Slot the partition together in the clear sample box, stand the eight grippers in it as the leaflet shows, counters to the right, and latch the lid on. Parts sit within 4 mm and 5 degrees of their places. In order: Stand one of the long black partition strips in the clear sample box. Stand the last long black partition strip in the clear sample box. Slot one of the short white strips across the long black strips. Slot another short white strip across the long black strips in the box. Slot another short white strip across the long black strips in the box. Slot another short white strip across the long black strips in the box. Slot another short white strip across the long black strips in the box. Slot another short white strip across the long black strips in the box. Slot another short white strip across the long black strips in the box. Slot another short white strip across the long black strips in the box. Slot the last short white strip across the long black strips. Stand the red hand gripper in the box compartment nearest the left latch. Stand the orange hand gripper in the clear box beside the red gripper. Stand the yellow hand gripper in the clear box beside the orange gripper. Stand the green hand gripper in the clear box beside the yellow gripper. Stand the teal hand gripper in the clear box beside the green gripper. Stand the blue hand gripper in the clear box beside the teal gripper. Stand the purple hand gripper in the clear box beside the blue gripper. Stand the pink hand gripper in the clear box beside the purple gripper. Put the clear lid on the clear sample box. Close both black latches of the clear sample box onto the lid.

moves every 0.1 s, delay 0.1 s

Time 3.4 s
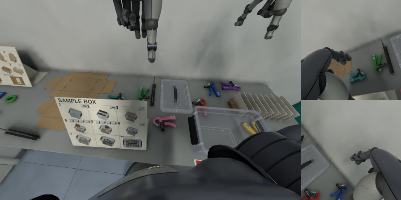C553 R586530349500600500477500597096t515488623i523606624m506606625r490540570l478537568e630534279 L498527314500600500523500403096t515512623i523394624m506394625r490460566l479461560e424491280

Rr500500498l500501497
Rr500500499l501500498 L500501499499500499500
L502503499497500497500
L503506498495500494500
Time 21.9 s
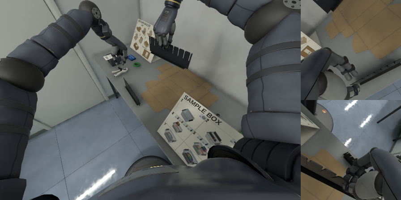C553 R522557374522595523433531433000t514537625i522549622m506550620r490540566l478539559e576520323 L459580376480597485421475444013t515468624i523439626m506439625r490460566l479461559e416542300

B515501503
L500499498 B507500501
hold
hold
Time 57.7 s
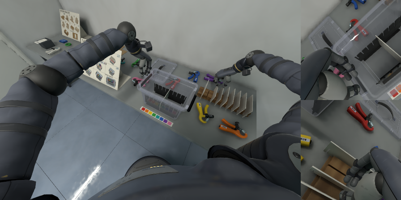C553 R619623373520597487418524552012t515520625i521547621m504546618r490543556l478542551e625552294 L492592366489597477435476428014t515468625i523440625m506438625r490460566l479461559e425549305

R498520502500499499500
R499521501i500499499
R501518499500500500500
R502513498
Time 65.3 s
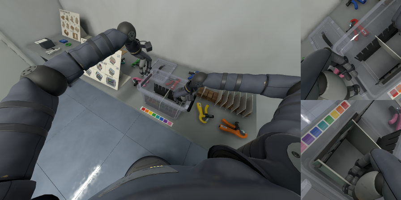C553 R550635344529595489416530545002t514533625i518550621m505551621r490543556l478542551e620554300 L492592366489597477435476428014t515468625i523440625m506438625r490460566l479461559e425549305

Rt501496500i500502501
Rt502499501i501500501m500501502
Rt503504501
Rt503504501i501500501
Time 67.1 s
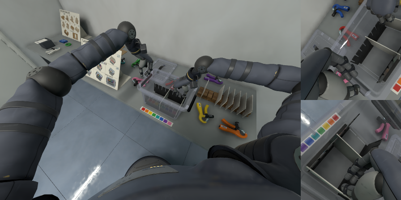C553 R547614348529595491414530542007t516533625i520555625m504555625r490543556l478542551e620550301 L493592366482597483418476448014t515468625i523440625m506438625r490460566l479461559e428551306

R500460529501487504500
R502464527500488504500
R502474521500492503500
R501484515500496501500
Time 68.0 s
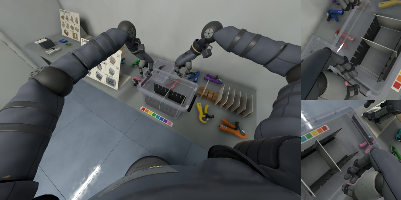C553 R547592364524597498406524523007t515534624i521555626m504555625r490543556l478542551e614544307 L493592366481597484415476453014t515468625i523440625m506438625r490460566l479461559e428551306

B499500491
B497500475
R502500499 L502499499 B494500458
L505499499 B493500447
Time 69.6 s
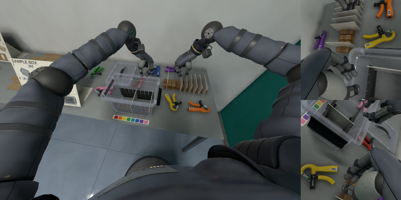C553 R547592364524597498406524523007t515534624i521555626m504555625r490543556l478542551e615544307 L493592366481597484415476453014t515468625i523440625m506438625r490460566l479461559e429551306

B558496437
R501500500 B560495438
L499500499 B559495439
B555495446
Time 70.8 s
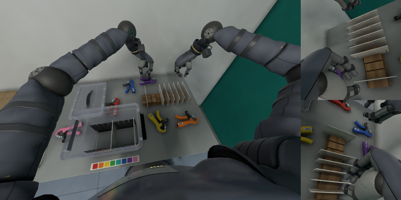C553 R547592364524597498406524523007t515534624i521555626m504555625r490543556l478542551e615544308 L493592366481597485415476453014t515468625i523439625m506438625r490460566l479461559e429551306

hold
hold
hold
Rt500499500i503505500m502506500r500498510l501497509 L501508498501503500500 B500500500
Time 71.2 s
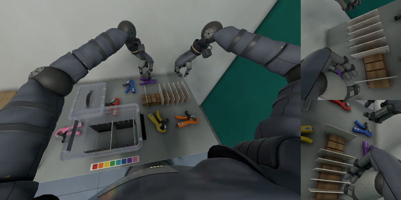C553 R547592364524597497406524523007t515534624i521555626m504555625r490543556l478542551e614544307 L492592366481597484415476453014t515468625i523439625m506438625r490460566l479461559e428551306

Ri503506500 L503520498501507500500
L504535497502511500500
Rr500500502l500500502 L505545495502515500500
Rr500500501 L505549494502517501500
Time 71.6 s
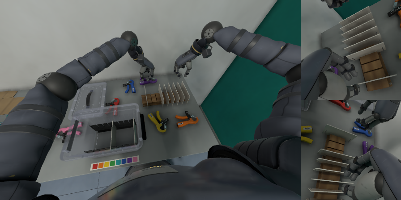C553 R547592364524597497406524523013t515533624i523561626m506561625r490540565l479539560e614544307 L494603365479597489410477464014t515468625i523439625m506438625r490460566l479461559e429556305

L505546494502516501500
L504535496501512501500e507514498
L502522498501508500500
L500510499
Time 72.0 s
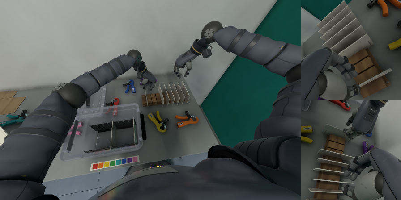C553 R547592364524597497406524523013t515533624i524561626m506561625r490540566l479539559e614544307 L496621363476597496404476484014t515468625i523439625m506438625r490460566l479461559e432566304

hold
L500499500500500500500
hold
hold
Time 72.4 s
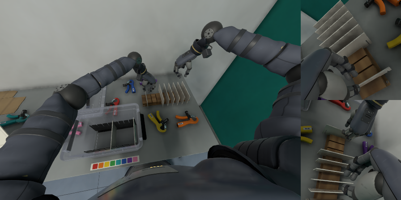C553 R547592364524597498406524523013t515533624i524561626m506561625r490540566l479539559e615544307 L496622363476597496404476485014t515468625i523439625m506438625r490460566l479461559e432567304

Lt500504500i499502500m499502500
Lt501505500i498504499m499504498
Lm499504498
Lt500505500i499504499m499504498
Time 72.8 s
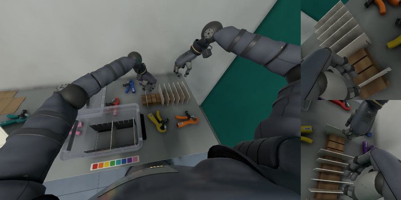C553 R547592364524597497406524523013t515533624i524561626m506561625r490540566l479539559e615544307 L496622363476597496404476485015t515471625i522442625m505441624r490460566l479461559e432567304

Lt500505500i499504498m499504498
Lt499505500i500504498m499504498
Lt499505500i500504498m500504498
Li500504499m500504498
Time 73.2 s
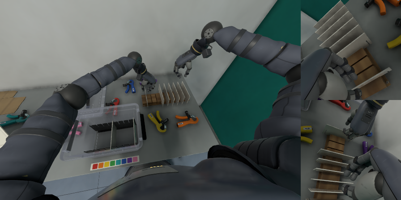C553 R547592364524597497406524523013t515533624i524561626m506561625r490540566l479539559e615544307 L496622363476597496404476485016t515478625i521447622m504446621r490460566l479461559e432567304

Lt500502500m500504498
Li499503499m500504498
Li499504499
Li500504498m501503499
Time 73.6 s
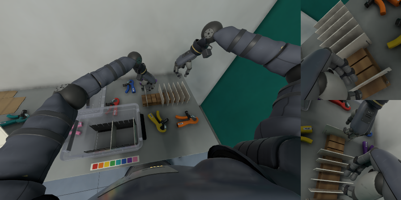C553 R547592364524597497406524523013t515533624i524561626m506561625r490540566l479539559e615544307 L496622363476597496404476485013t515479625i520451621m504451619r490460566l479461559e432567304

L500502500m501503499
L502508501i500502499m500502499e504500501
L504516501e506500501
L503520501500501501500e508503500
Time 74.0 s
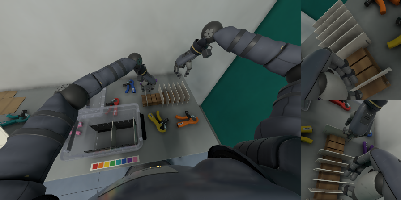C553 R547592364524597498406524523013t515533624i524561626m506561625r490540566l479539559e615544307 L496625364476597496404476485010t515479625i521454620m505453618r490460566l479461559e433567305

L501521500
L498518500
L497515499
L497508499
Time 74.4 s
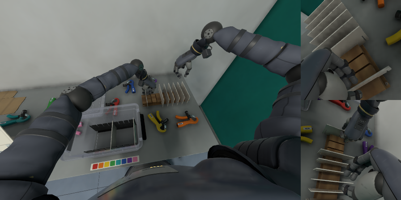C553 R547592364524597498406524523013t515533624i524561626m506561625r490540566l479539559e614544307 L496633364476597496404475486010t515479625i520455620m504454618r490460566l479461559e436570304

hold
hold
hold
Lt498496501
hold
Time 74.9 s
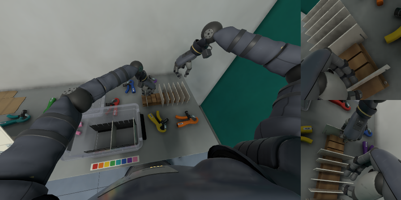C553 R547592364524597497406524523013t515533624i524561626m506561625r490540566l479539559e614544307 L496635363476597497404475486010t515479625i520455620m504454618r490460566l479461559e435571304

Lt498495501
Lt500492500
Lt501490499
Lt501489499
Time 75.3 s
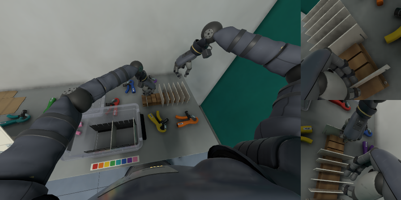C553 R547592364524597497406524523013t515533624i524561626m506561625r490540566l479539559e615544307 L496635363476597497404475486003t513472626i520455620m504454618r490460566l479461559e435571304

Lt502489499
Lt501489498i500501499
Lt502486497
Lt502485496i500504498m501502500
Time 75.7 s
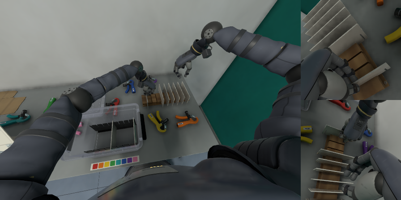C553 R547592364524597498406524523013t515533624i524561626m506561625r490540566l479539559e615544307 L496634364476597497404475486000t514466626i521453620m504452619r490460566l479461559e435571304

Lt502484495i499506497m501504499
Lt503484495
L500499500m500505497
L500492500
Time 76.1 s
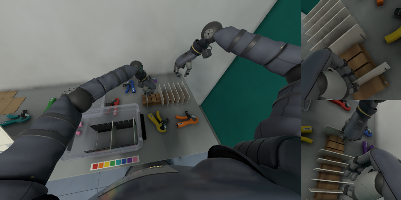C553 R547592364524597498406524523013t515533624i524561626m506561625r490540566l479539559e615544307 L496634364476597497404475486000t514465626i520452620m505452620r490460566l479461559e435571304

L500484500
L496477499
L491472497
L483467494499499500500
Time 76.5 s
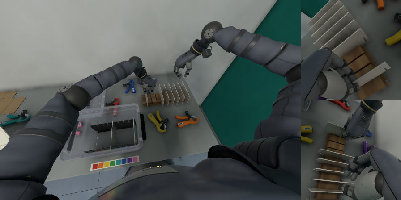C553 R547592364524597497406524523013t515533624i524561626m506561625r490540566l479539559e614544307 L495627363476597497404475486000t514465626i519452620m505452619r490460566l479461559e433568304

L475463491499499502500e471478498
L470461490498499503500
L469460489498499503500
L469460489498499503500
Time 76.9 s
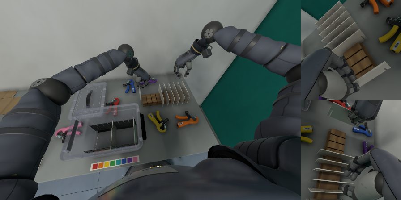C553 R547592364524597497406524523013t515533624i524561626m506561625r490540566l479539559e615544307 L484611359473596495405472485000t514465626i519452620m505452619r490460566l479461559e422560303

L469460488498499503500
L469461484498499503500
Re500500500 L468463480498499503500e472478487
L468466476499499502500
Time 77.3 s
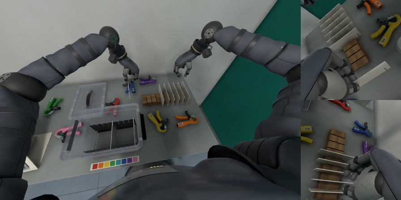C553 R547592364524597497406524523013t515533624i524561626m506561625r490540566l479539559e615544307 L468591352468595492407468484000t514465626i519452620m505452619r490460566l479461559e407549298

L469469472
L470474467
L471479463
L474484458499500499500
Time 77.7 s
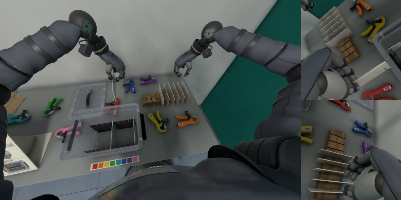C553 R547592364524597497406524523013t515533624i524561626m506561625r490540566l479539559e615544307 L455580338468594493407467483000t514465626i519452620m505452619r490460566l479461559e392544288

L475488455500500498500e465498466
L474492454500500497500e465498461
L473495455500500497500
L473500455501501496500
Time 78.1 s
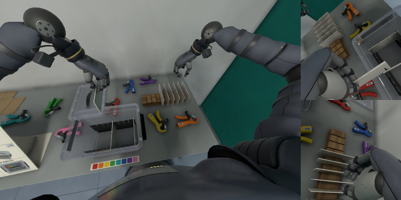C553 R547592364524597497406524523013t515533624i524561626m506561625r490540566l479539559e615544307 L445576321471595493406470483000t514465626i519452620m505452619r490460566l479461559e380544276

L472506456501501496500
L470511458501501496500
L470515460501501496500
L471518464
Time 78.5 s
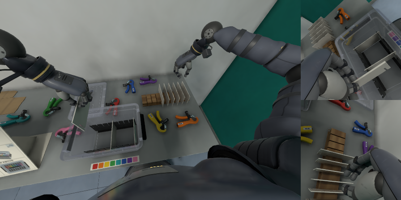C553 R547592364524597497406524523013t515533624i524561626m506561625r490540566l479539559e615544307 L432579302476597496404476484000t514465626i519452620m505452619r490460566l479461559e367548254

L475517469
L481513477
L488509485
L495504493
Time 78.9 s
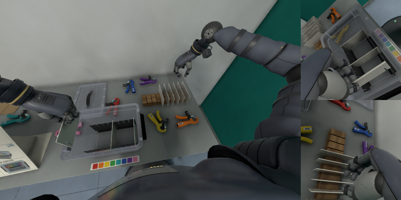C553 R547592364524597497406524523013t515533624i524561626m506561625r490540566l479539559e615544307 L423586290477597497404477484000t514465626i519452620m505452619r490460566l479461559e362550232

L499501498499500500500
hold
hold
L501505501500502500500
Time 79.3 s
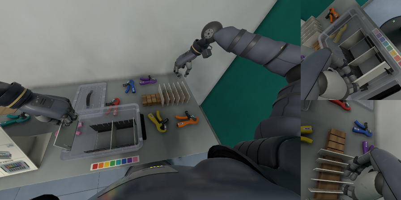C553 R547592364524597497406524523013t515533624i524561626m506561625r490540566l479539559e615544307 L422586289477597496404477484000t514465626i519452620m505452619r490460566l479461559e362550229

L501512501501503500500
L501524500
L500533500
L500536500
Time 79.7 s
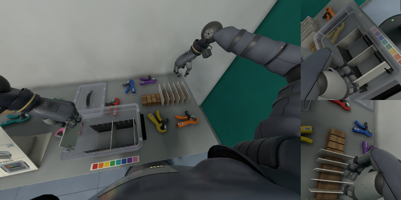C553 R547592364524597498406524523013t515533624i524561626m506561625r490540566l479539559e615544307 L422596289477597497404477487000t514465626i519452620m505452619r490460566l479461559e362552228

L500535500
L500527500
L500518500
L500509499
